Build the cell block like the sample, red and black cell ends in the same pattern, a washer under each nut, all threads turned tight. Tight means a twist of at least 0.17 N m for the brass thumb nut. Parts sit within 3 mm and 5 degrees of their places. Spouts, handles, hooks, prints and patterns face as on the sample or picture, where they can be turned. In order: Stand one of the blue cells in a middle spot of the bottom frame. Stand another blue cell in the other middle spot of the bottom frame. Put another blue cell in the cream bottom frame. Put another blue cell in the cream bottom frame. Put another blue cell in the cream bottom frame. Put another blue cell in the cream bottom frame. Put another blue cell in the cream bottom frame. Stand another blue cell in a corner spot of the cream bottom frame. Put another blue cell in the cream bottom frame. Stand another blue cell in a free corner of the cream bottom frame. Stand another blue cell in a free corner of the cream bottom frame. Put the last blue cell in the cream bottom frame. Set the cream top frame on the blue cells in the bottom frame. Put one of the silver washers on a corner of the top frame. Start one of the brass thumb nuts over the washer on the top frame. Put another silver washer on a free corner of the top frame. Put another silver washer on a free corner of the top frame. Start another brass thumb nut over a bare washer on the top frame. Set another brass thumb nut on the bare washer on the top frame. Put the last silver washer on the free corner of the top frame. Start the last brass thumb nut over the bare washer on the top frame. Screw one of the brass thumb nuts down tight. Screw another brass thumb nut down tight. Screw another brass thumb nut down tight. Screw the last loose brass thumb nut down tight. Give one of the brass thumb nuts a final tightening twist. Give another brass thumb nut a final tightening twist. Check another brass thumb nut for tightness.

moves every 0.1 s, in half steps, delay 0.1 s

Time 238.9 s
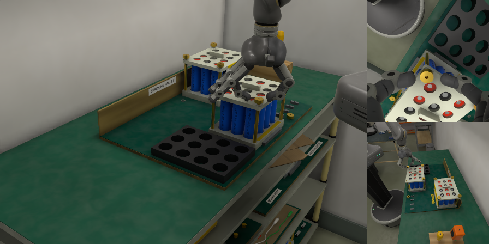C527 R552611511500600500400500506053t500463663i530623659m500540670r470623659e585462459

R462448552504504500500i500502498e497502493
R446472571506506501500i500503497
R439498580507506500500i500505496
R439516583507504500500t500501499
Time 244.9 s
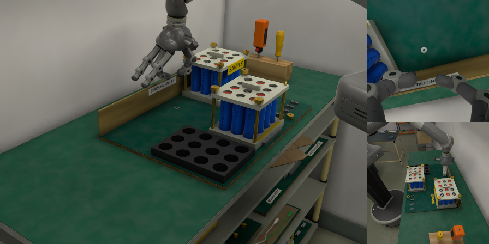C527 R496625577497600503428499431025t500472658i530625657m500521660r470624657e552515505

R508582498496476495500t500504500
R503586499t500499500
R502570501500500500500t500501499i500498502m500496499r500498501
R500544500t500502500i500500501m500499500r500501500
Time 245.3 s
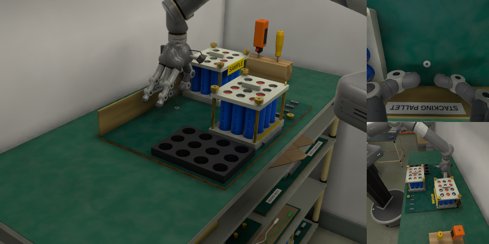C527 R497643577500600500439500420022t500475658i530625657m500520660r470624657e551526510

R500520500t500503499i500499501m500497499r500500501
Rt500502500i500500499m500502500r500502499
R500498500
Ri500503497
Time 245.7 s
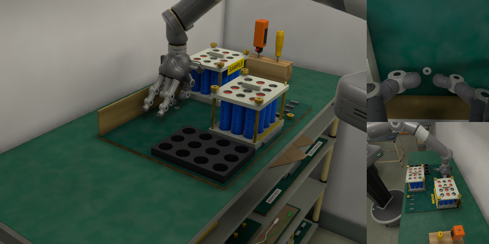C527 R498647577500600500439500421018t500477658i530622660m500519659r470625657e551527510

Ri500503497
Ri500503497
R500506500i500503497
R500518500i500503497
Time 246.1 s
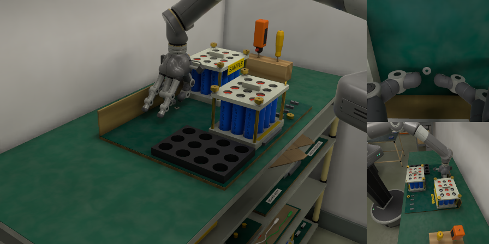C527 R497647577500600500439500421020t500477658i530619662m500520660r470625657e551528510

R502526501i500503497
R502522501
R502514501i500506494
R500506500
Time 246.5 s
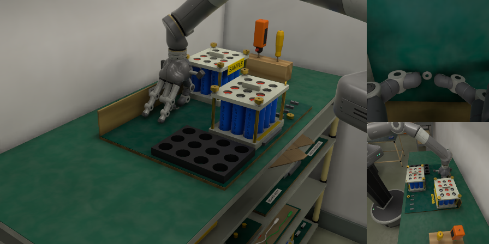C527 R498651577500600500439500421020t500477658i530618663m500520660r470625657e551531511

Ri500507493
Ri500507493
Rt500505500i500506494m500495500
Ri500506495
hold
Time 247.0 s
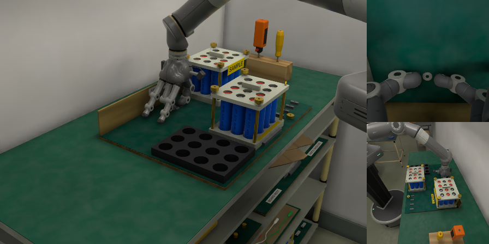C527 R498652577500600500439500420016t500479658i530620661m500519660r470625657e551531511

Rt500504500m500495500
Rm500495500
Rt500503500i500501499
Rt500500499m500499499
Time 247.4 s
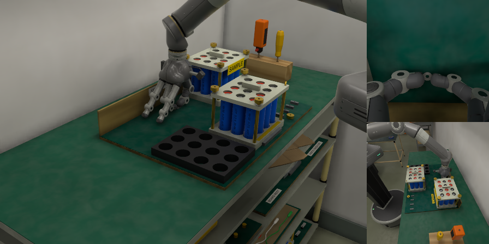C527 R497652577500600500439500421008t500482658i530624657m500514660r470625657e551531511

Rt500502498i500497502m500496497r500497503
Ri500494505r500493506
Rt500503499i500492506m500495498r500491507
Ri500493505r500492506
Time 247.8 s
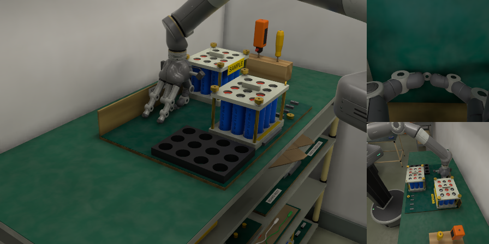C527 R497652577500600500439500421008t500482658i530619662m500514660r470621660e551531511

Ri500494505r500492506
Rt500503498i500495504r500492506
hold
Ri500495504r500492505
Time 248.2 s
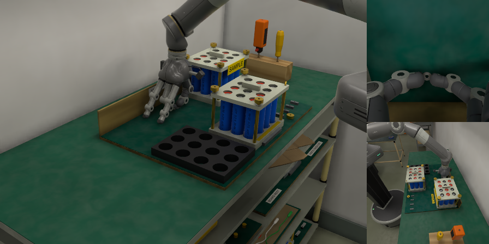C527 R497651576499600499439499421008t500482658i530616664m500513660r470616664e551531511

R504502505
R504496505r500492505
R504492505r500492505
R503486502r500492505
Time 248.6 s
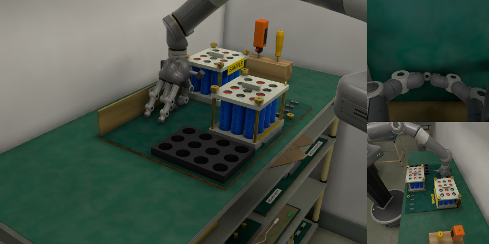C527 R497650577499600499439499421008t500482658i530614666m500514660r470612667e551530511

R501476498r500492505
R500460500r500492505
R500438500e500462484
R500418500
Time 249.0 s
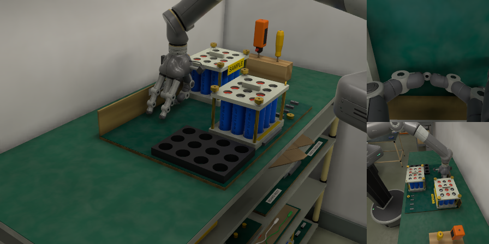C527 R498644577500600500439500421008t500482658i530611668m500514660r470602673e551524509

R500402500
R503396499500502500500
R514396497498510499500
R529400490498524499500
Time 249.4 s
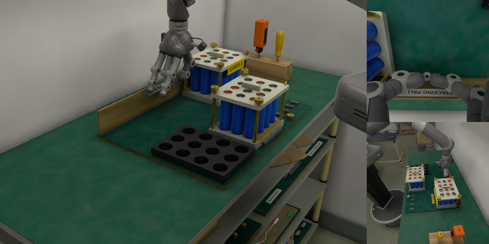C527 R498622577499600501438500421008t500482658i530611668m500514660r470600674e555510505

R550416483498540499500e519426460
R571436475499556497500
R587458468499568497500
R595480466498576499500
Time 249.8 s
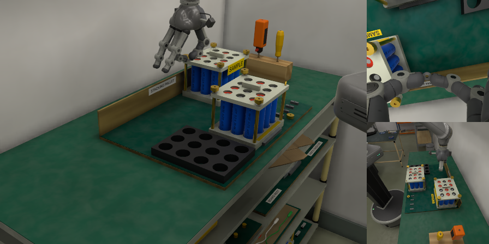C527 R508607573499600500419500442008t500482658i530611668m500514660r470600674e558497498

R599494466498578499500
R601500467498580499500e516458454
R600500464498580499500e513464454
R600500464499578497500e516466458
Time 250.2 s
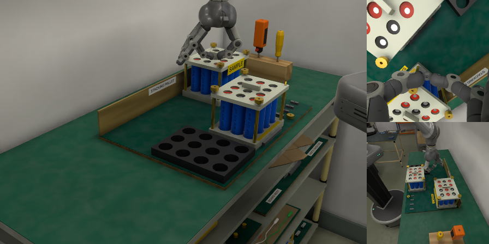C527 R532604565499600500400499505008t500482658i530611668m500514660r470600674e565482485

R600500464499578497500e515470463
R600500464498578499500e513474466
R599500466498578499500e512478468
R599502466498578499500
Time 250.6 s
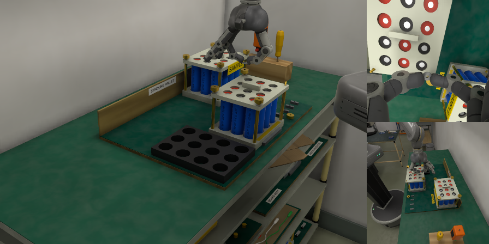C527 R555604557499600500421499561008t500482658i530611668m500514660r470600674e568475477

R597506467499576497500
R589510467499572497500
R571514475498556499500
R546518485498536499500e490508501
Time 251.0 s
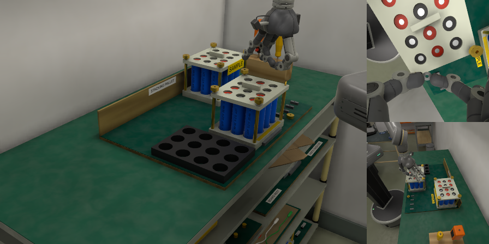C527 R575606549500600500466499594008t500482658i530611668m500514660r470600674e571473474

R524516495499518497500
R507508497
R501500498500500500500
hold
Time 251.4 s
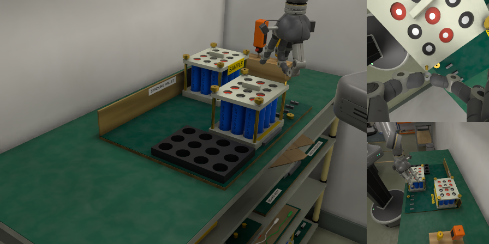C527 R579608548500600500478500597008t500482658i530611668m500514660r470600674e569474474

R500500500
R498508499
R498518499
R500524500
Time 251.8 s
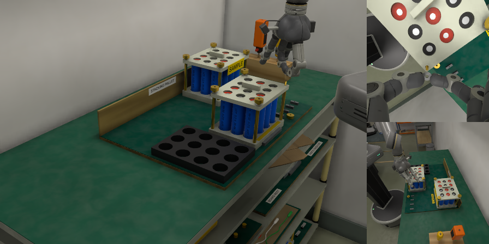C527 R579609548500600500477500597008t500482658i530611668m500514660r470600674e568475475

R500524500
R501522498
R500516500
R500508500
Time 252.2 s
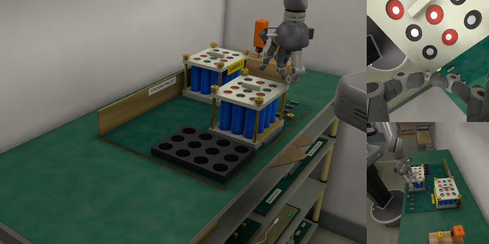C527 R579614548500600500477500597008t500482658i530611668m500514660r470600674e567476477

hold
hold
R500500500
hold
R500504500
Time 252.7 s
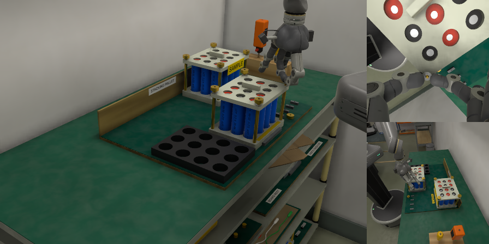C527 R579615548500600500477500597008t500482658i530611668m500514660r470600674e567477478

R500510500
R502512501t500501499m500497498
Rt500500501m500499500
Rt500498500m500502500
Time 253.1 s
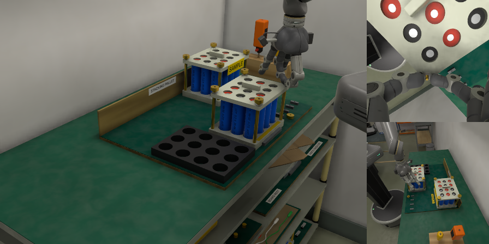C527 R579617548500600500477500597008t500482658i530611668m500513660r470600674e566478479

Rt500497500m500503500
Rt500495500i500502498m500507500r500504498
Rt500497500i500508494r500514491
Ri500509493m500504500r500516490
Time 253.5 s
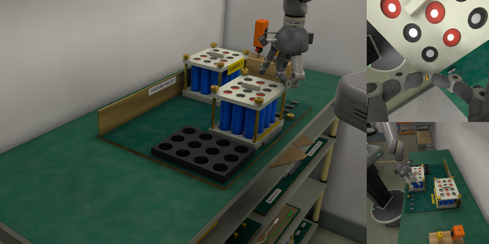C527 R579617548500600500477500597017t500478658i530613667m500519660r470604672e566478479

Ri500510492r500515489
Ri500507494r500513490
hold
Ri500503497r500506495
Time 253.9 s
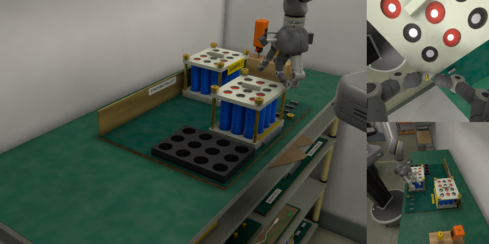C527 R579617548500600500477500597019t500478658i530622659m500520660r470620661e566478479

hold
Rr500502498
R503492502499496502500t500494500i500503497m500506500
R508480507498490508500
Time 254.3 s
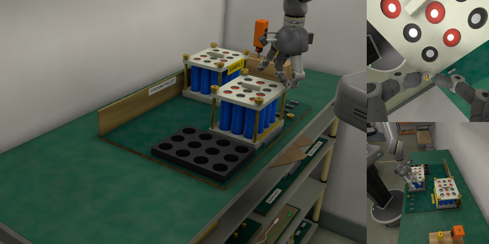C527 R579617548500600500477500597019t500478658i530621660m500520660r470624657e566478479

R516476516497482517500t500494500m500506500e537480527
R526482527495472525500i500505496e536494549
R529490534492466530500e531508570
R529510534489464531500i500503497e520530591
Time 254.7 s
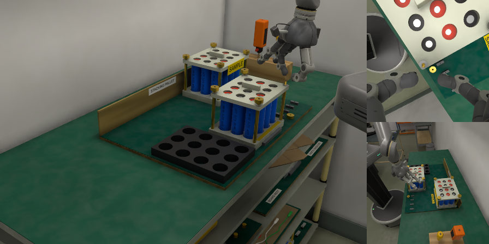C527 R584612553483598494458498591031t500472658i530624657m500527660r470625657e575475489

R531538535486464531500e508560612
R527560532485466529500e506582620
R520582526489476519500e506586604
R511596513493488512500e504580584
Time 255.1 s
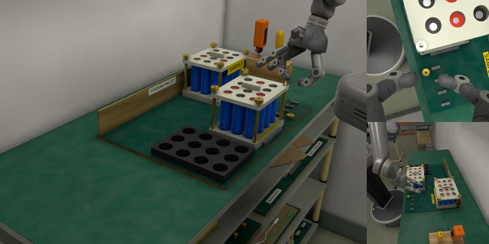C527 R589624559468592478437497578032t500471658i530625656m500527660r470625657e576491513

R505596503e498572562
R503588499e493562543
R501566498e494546526
R500540500503500499500e496526514
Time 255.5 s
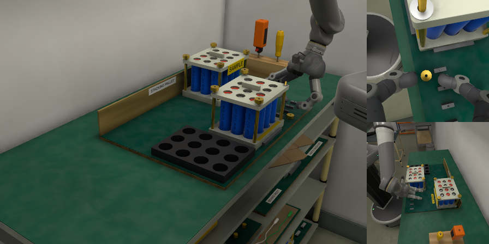C527 R589643560466591476436497577032t500471658i530625656m500527660r470625657e575505523

R500518500e497512505
hold
R500500500
hold
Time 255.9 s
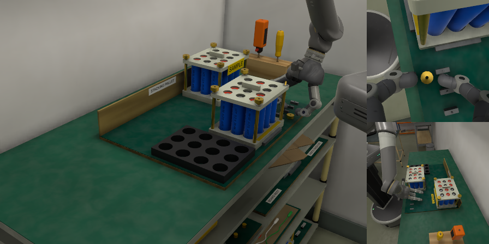C527 R589645560467591477436496577032t500471658i530625656m500527660r470625657e575506524

R500500500
R500510500
R500520500
R500522500
R500520500t500505500m500496500
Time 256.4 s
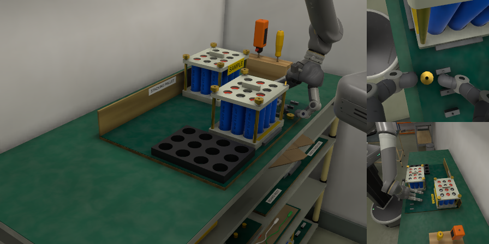C527 R589648560467591477436496577032t500471658i530625656m500527660r470625657e575509525

R500512500t500506500m500495500
R500506500m500495500
R501506498m500495500
Rt500502500m500495500
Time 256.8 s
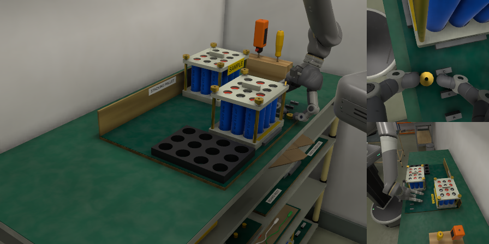C527 R589650560466591477436495577025t500476658i530625656m500524660r470625657e575510526

Rt500502500
Rt500503500
Rt500504500m500495501
hold
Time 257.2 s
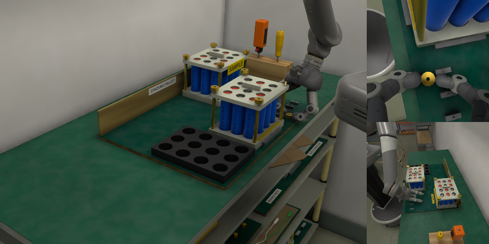C527 R589650560466591478436495577021t500478658i530625656m500522659r470625657e575510526

Rt500499500m500499501
Rt500500498i500498502m500496498r500498502
R501504494t500503497i500493506m500492496r500494505
R501490494t500506496m500488495r500493506
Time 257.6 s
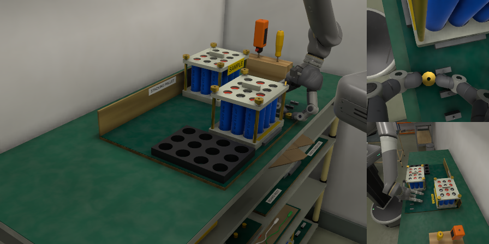C527 R589650560466591477436496577018t500479657i530623658m500521659r470623658e575510526

R498470496500502500500i500493506m500491496r500492506
R496444495500506500500t500504498i500492506m500494498r500492506e497458473
R494424490500508500500t500502499i500492506m500498500r500492506e496444460
R490412482500512500500t500503499i500492506m500497500r500492505e500432449
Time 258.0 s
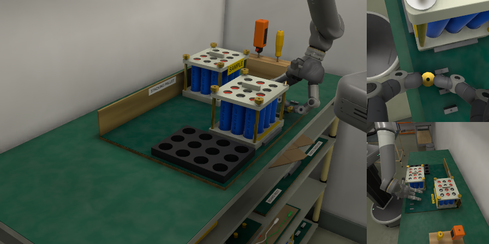C527 R588639559466591479439495579017t500479657i530614666m500519659r470614665e575501520

R487408478498516499500i500492505m500495499r500492505e503428441
R486408477497518501500t500504498i500492505m500494497r500492505e506428436
R484410476499520502500t500505498i500493504m500492496r500492505e509430431
R483416474497520501500i500493504m500491496r500492505
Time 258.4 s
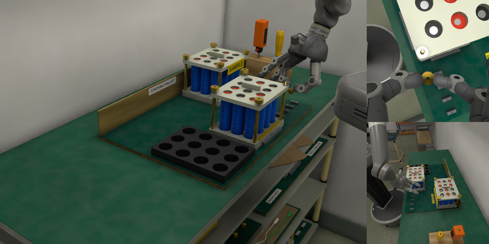C527 R585619554463591484451495587015t500480657i530605672m500519659r470604671e576485506

R483430474497518501500t500506497i500494503m500490495r500491504
R488462481498514499500r500493503
R493490489498510499500t500508496i500496502m500489495r500495502
R496502495i500496502
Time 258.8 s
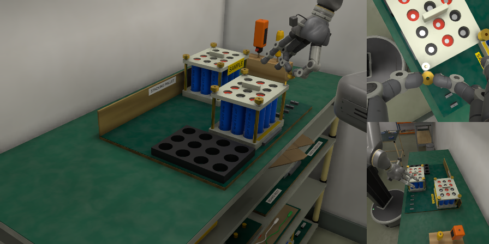C527 R583609550462592488461496592015t500480658i530599674m500518659r470596675e578477496

hold
hold
R490508494
R480516490
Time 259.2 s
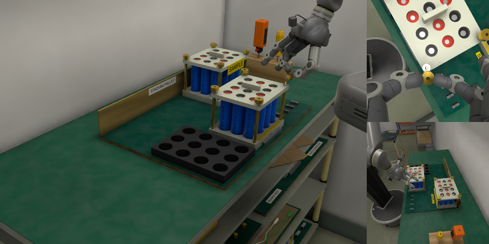C527 R582610549461591488462496592015t500481658i530596676m500519660r470595676e577477495

R483518490
R491516495
R495520497
R497522498
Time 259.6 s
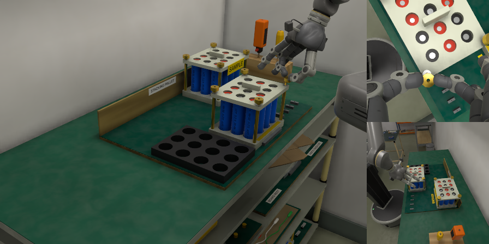C527 R580613548461591488462496592016t500481657i530596676m500520659r470595676e575478496

hold
R497516498
hold
hold
R497498498e496500495
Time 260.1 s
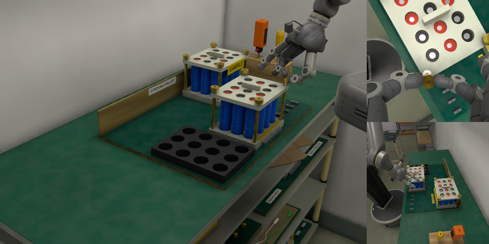C527 R580613548461591488462496592016t500481656i530596676m500520658r470595676e575479496

R500482500e503490488
R513478505e510490494
R526482511
R520492510
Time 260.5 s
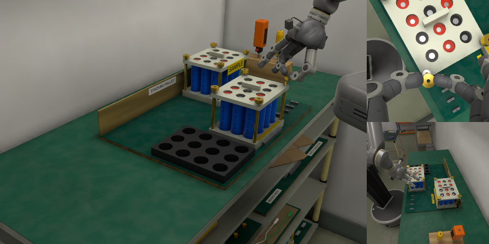C527 R582610548462591488461496592015t500481657i530596676m500519660r470595676e577477495

hold
hold
hold
R491506495
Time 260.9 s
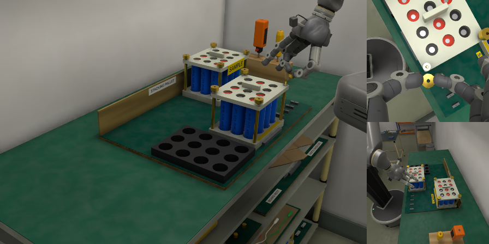C527 R583609549461591488461496592015t500481657i530596676m500519660r470595676e577477496

R483510490
R477512488
R478512489
R489514496
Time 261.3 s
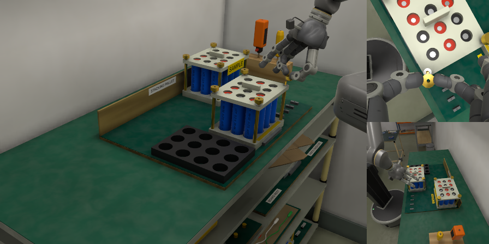C527 R579612547461591488461496592015t500481657i530596676m500519660r470595676e575478494

R497514498
R498516499
R498518499
R498518499500500500500
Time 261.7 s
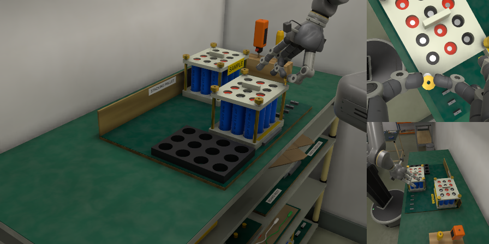C527 R579613547461591488462496592015t500481656i530596676m500519659r470595676e575479495

hold
Rt500504500i500499500m500492498
hold
Rt500500502i500501499m500500502r500502499
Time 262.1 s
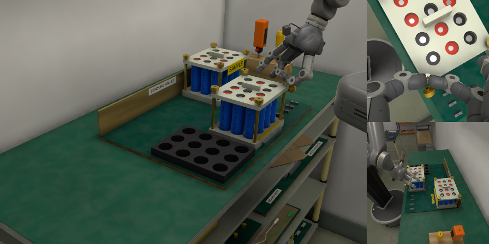C527 R578615547461591488462496592000t500487654i530595676m500510655r470595676e574479496

Rt500498502i500507496m500503503r500507497
R501498498i500511494r500511494
R501484498i500512494r500512494
R504470500t500502500i500509495m500498500r500509495e507484484
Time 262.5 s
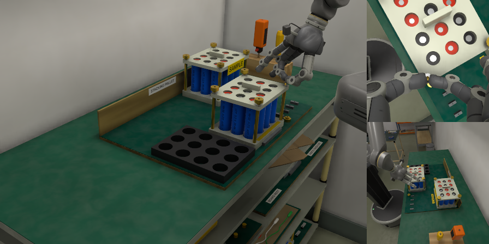C527 R578615547461591488462496592003t500486656i530602672m500512658r470602672e575478495

R518472506m500497499
R525484513t500504502i500517487m500498502r500518487
R517494510m500498503
R507498504t500503501m500498502
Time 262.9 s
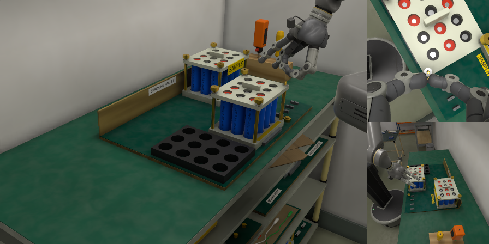C527 R582610549461591488462496592000t500488657i530615664m500511659r470616664e577476495

Rt500503500m500496500
Rt500503498i500501500m500496497r500500499
Rt500502499i500494505m500497498r500494505
Rt500501499
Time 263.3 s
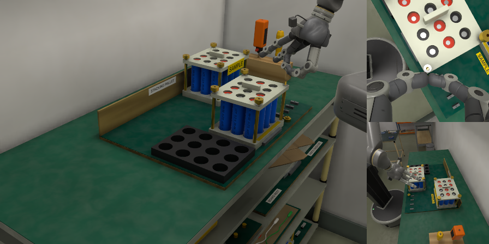C527 R582610549461591488462496592000t500490658i530624657m500509660r470623658e577476495

Rt500496500i500496503m500503500r500498502
Rt500487500i500503498m500511500r500502498
Rt500482501i500506495m500516500r500505496
Rm500514501
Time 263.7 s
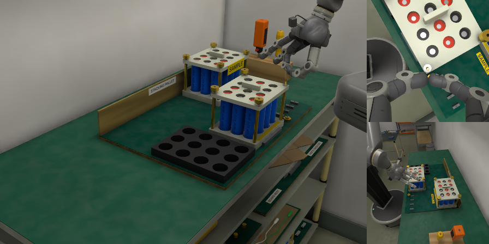C527 R582610549461591488462496592002t500486658i530620661m500512660r470620661e577477495

hold
Ri500504496m500504500
Rt500498500i500505496
Rt500499500
